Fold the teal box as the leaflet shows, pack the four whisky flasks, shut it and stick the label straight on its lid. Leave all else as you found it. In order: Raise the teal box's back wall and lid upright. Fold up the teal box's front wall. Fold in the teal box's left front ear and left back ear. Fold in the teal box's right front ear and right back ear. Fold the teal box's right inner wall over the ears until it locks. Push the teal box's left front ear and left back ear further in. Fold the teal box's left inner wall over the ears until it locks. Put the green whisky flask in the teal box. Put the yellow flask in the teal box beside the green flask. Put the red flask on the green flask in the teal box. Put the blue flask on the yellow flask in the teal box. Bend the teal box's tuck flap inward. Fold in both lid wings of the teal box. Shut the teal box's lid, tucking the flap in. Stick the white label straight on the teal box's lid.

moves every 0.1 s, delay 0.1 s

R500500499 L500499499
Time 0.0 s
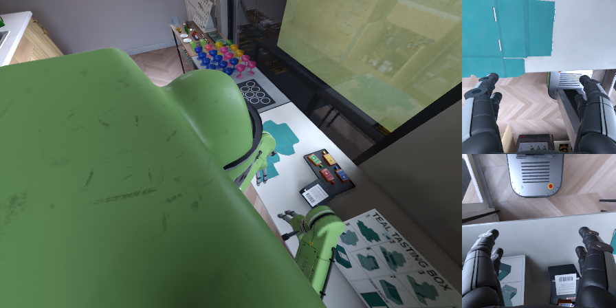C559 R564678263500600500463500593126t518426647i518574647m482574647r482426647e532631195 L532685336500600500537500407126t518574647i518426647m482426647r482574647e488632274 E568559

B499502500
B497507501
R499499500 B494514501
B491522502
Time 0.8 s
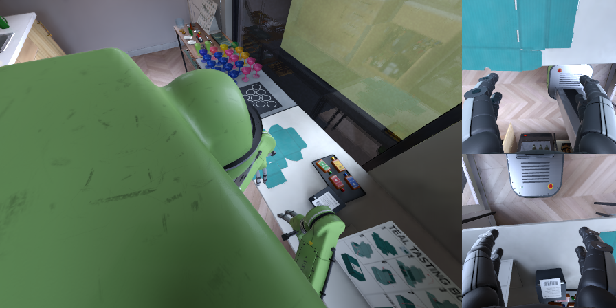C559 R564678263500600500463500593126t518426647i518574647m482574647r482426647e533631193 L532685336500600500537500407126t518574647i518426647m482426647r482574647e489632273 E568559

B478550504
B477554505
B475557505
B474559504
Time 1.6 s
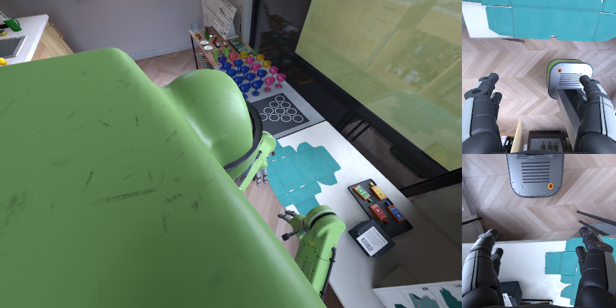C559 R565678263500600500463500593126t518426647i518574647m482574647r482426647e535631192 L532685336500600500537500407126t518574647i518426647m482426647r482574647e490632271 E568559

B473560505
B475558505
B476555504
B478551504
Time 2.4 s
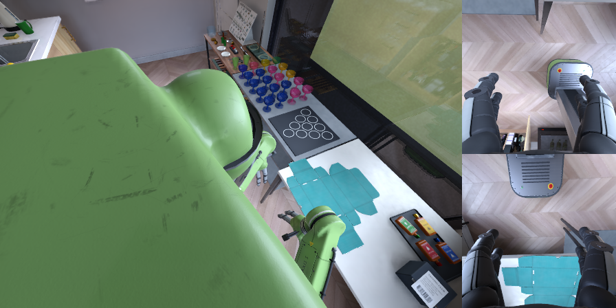C559 R565678262500600500463500593126t518426647i518574647m482574647r482426647e534631192 L532685336500600500537500407126t518574647i518426647m482426647r482574647e490632272 E568559

B490523502
B493516501
B496509501
hold
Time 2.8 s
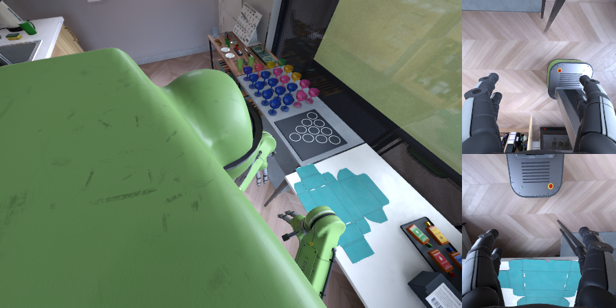C559 R565678262500600499463501593126t518426647i518574647m482574647r482426647e533631193 L533685335500600500537500407126t518574647i518426647m482426647r482574647e489632272 E568559

hold
hold
E489499
E465497
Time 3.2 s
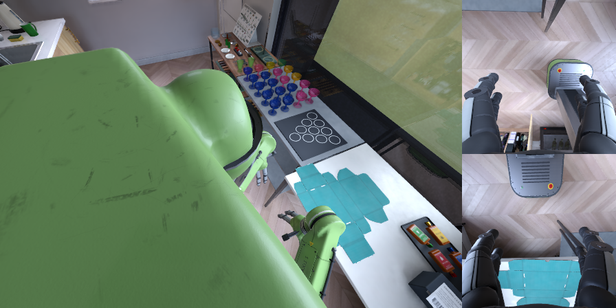C559 R564679263500600500463500593126t518426647i518574647m482574647r482426647e532631195 L532685336500600500537500407126t518574647i518426647m482426647r482574647e487632274 E568559

E434494
E402491
E375488
E357486
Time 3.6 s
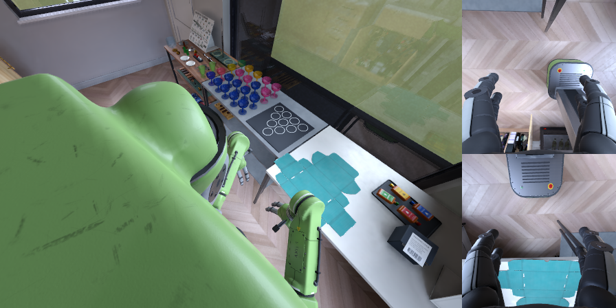C557 R552679280500600500437500578126t518426647i518574647m482574647r482426647e542632205 L500686340500600500563500422126t518574647i518426647m482426647r482574647e476633268 E551557

E349485
E351486
E365487
E388490
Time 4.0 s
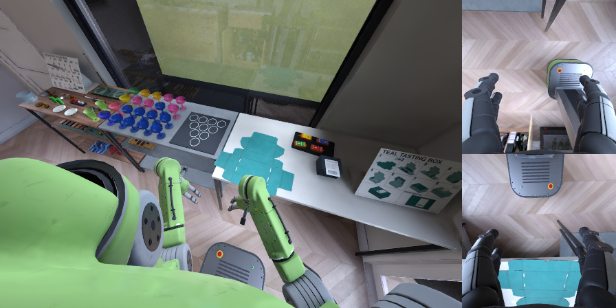C554 R512680301500600500403500524126t518426647i518574647m482574647r482426647e548633235 L433687317500600500597500476126t518574647i518426647m482426647r482574647e458634245 E514554

E419492
E453496
hold
hold
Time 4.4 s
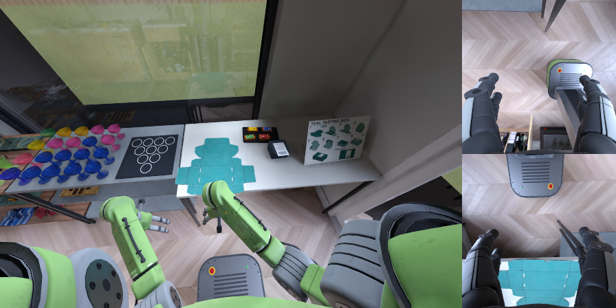C552 R488681300500600500401500490126t518426647i518574647m482574647r482426647e544633250 L408688289500600500599500510126t518574647i518426647m482426647r482574647e456635229 E494552

hold
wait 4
Lt500505497i500495497m500495497r500505497
Lt500515491i500485492m500485492r500515492
Lt500522485i500477486m500477486r500523486
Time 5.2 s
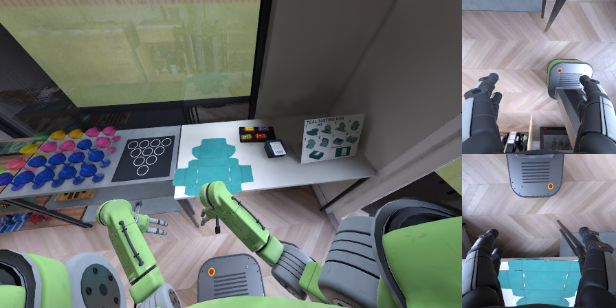C552 R487681300500600500401500488126t518426647i518574647m482574647r482426647e544633251 L407688288500600500599500512126t518575646i518425646m482425646r482575646e456635229 E493552

Lt500522484i500477485m500477485r500523485
Lt500514488
Li500492494m500492494r500508494
Lt500501498i500497497m500497497r500503497
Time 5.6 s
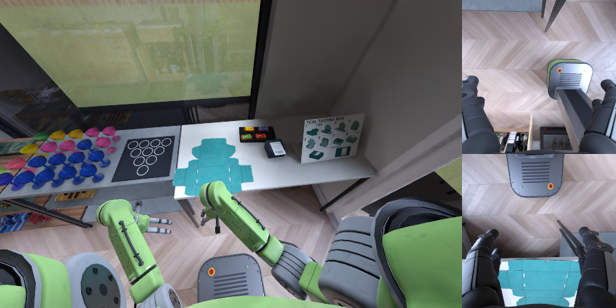C552 R487681300500600500401500488126t518426647i518574647m482574647r482426647e544633251 L407688288500600500599500512126t518600629i518401631m482401631r482599631e456635229 E493552

hold
hold
Rt500494497i500506497m500506497r500494497
Rt500485491i500516492m500516492r500484492
Rt500478485i500524486m500524486r500476486
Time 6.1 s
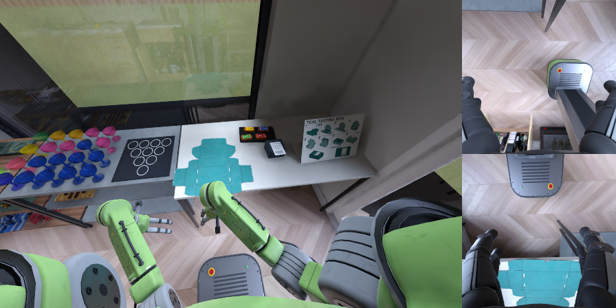C552 R487681300500600500401500488126t518423645i518576645m482576645r482424645e544633251 L407688288500600500599500512126t518600627i518399629m482399629r482601629e456635229 E493552

Rt500479484i500523485m500523485r500477485
Ri500515488m500515488r500485488
Rt500494494
hold
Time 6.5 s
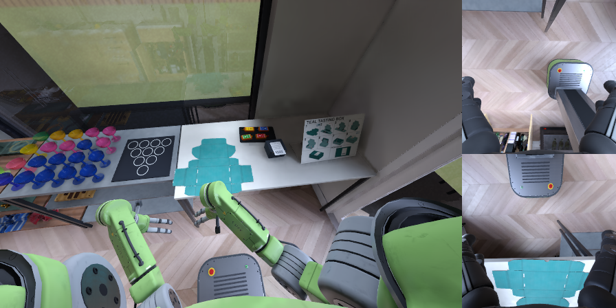C552 R487681300500600500401500488126t518400628i518601630m482601630r482399630e544633251 L407688288500600500599500512126t518600627i518399629m482399629r482601629e456635229 E493552

Ri500501499m500501499r500499499
R503499506503500499500t500503502i500496502m500496502r500504502 L501499504501504500500t500496503i500504502m500504502r500496502
R512496531513501496500t500509508i500490506m500490506r500510506 L501498521504520502500t500491508i500510506m500510506r500490506
R520491556522501493500t500512510i500487508m500487508r500513508 L500496539506535503500t500497503i500501501m500501501r500499501
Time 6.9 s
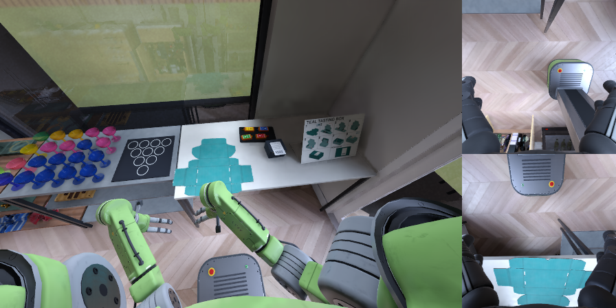C552 R488681303502600504401502489126t518401628i518599631m482599631r482401631e544633251 L407687290500600501600500505126t518599629i518402631m482402631r482598631e455635229 E493552

R524485566526501490500t500512509i500487508m500487508r500513508 L501494547507541504500t500491506i500513508m500513508r500487508
R525479566528500489500t500513509i500489508m500489508r500511508 L502494547507542505500t500497502i500503501m500503501r500497501
R525472564529500488500t500511508i500488508m500488508r500512508 L504493547508542506500t500496503i500503501m500503501r500497501
R524465560529499488500t500510506i500489507m500489507r500511507 L506491546508541507500t500498502i500501501m500501501r500499501
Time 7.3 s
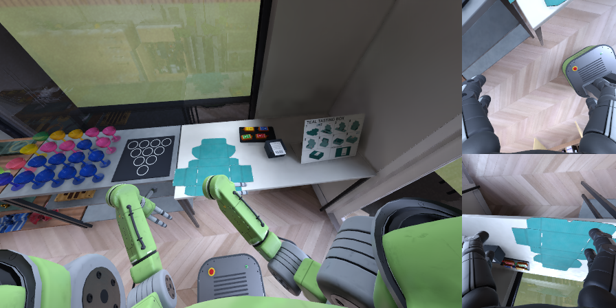C552 R498673332516590541402520493126t518416641i518584640m482584640r482416640e542634253 L408685310497599512584509447126t518591635i518411637m482411637r482589637e450637236 E493552

R523459556529498487500t500509505i500487505m500487505r500513505 L508489546508541508500t500497503
R522454552528498486500t500508503i500488503m500488503r500512503 L511487546508541509500t500489505i500520509m500520509r500480509
R520448548528497484500t500507501i500490501m500490501r500510501 L513486546508541510500t500499501i500502501m500502501r500498501
R516444544528496483500t500506500i500489500m500489500r500511500 L515486546507541510500
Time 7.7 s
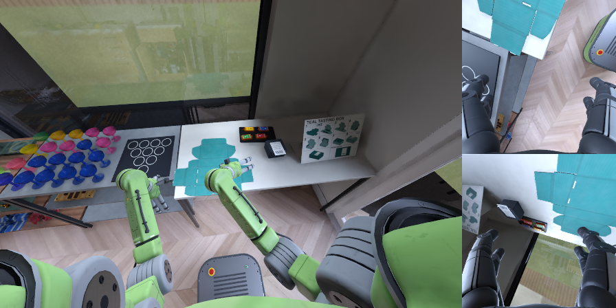C552 R508654358529562573408540503125t518428647i518569647m482569647r482431647e540636256 L412681332496597525535525410126t518584639i518419641m482419641r482581641e445638246 E493552

R512439540528495482500t500505500i500489500m500489500r500512500 L517484546508541511500
R508436536527494481500t500507500i500488500m500488500r500512500 L520482545509540513500i500496498m500496498r500504498
R502433530527492478500t500510500i500488500m500488500r500512500 L522480543509539514500
R496432525527491476500t500510500i500488500m500488500r500512500 L524479542509539515500
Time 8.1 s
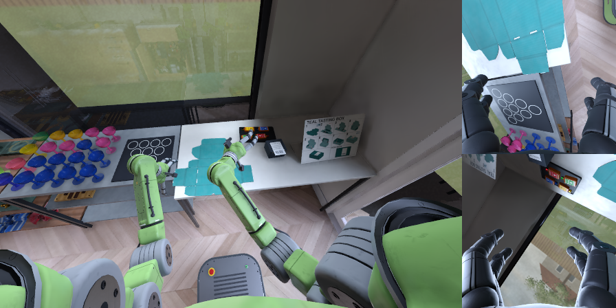C552 R513626375534519592422560516103t518436647i518555647m482555647r482445647e538636259 L419674352498592538471536411126t518588638i518413638m482413638r482587638e443637256 E493552

R487432520526490472500t500509500i500488500m500488500r500512500e499500505 L527479542509539515500e501498525
R478434516524488469500t500508500i500488500m500488500r500512500e498497510 L529477542509539516500e500499515
R468444513521486465500t500509500i500495500m500495500r500505500e499498506 L531475540510538518500e504494525
R459456512518484463500t500510500i500495500m500495500r500505500 L533473539510537518500
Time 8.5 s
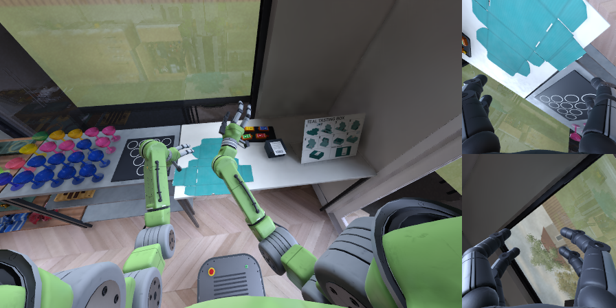C552 R505596384516474595449581531077t518448647i518541647m482541647r482459647e537635263 L431664372503587550420532449126t518588638i518412638m482412638r482588638e443635267 E493552

R453475512512482461500t500510500 L536472537511537519500
R452493511506480460500t500500499i500499500m500499500r500501500 L533474532511533518500
R455509509503480461500t500509499i500483497m500483497r500517497 L520485517507519510500
R459520505501480461500t500503500i500499500m500499500r500501500 L507494504503506503500
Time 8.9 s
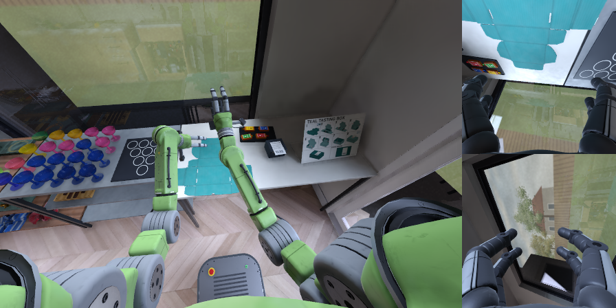C552 R483587390471464589492593535066t518456646i518539647m482539647r482462647e536631267 L446652387508580559401511499126t518588638i518412638m482412638r482588638e446631277 E493552

R466532501499479461500t500505500r500498500e505457509 Le500500499
R476543499496480460500e504463511 Le500500500
R491556500494484458500t500501500e503473513 Le500501501
R507563501492488457500e503485513
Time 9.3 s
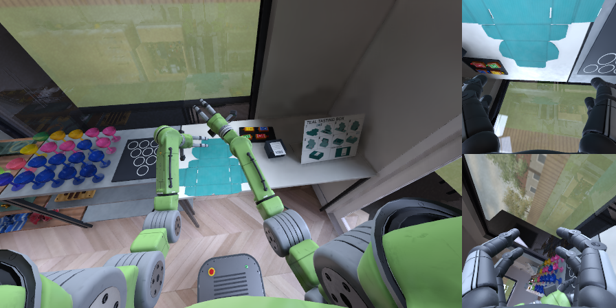C552 R469605391435495575536586537059t518461646i518537647m482537647r482463646e538616272 L446653388509579560400510501126t518588638i518412638m482412638r482588638e446632278 E493552

R524564502490492458500e503490512 Le500501501
R537560502489496461500e503494512
R547554501488500464500e503495511
R554547499488502465500
